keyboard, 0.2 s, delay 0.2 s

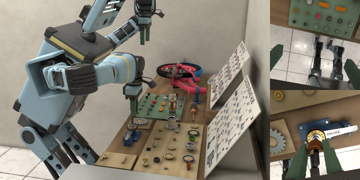R -7 507 1235, 0 100 0, -24 0 -97, 27. L 51 273 1642, 0 100 0, -25 0 -97, 110. Base. Camera 627, 0 32 95, 100 1 0

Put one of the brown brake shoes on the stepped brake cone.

R> f2 x27
